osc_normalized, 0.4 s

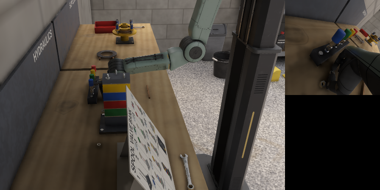R 556 -82 -3, 0 0 -100, 35 -94 0, 3, tips 22 39 128, 24 70 130, 8 52 86, -13 48 76. Base. Camera 475 1136 733, -7 -86 -50, -100 8 1

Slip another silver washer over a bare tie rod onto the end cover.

[0.003, -0.002, 0.082, 0.000, 0.000, 0.000, 1.00, 0.000, 0.000, 0.000, 0.001, -0.005, 0.006, 0.000, 0.001, -0.037, 0.000, 0.007, -0.029, 0.000, 0.000, 0.000]
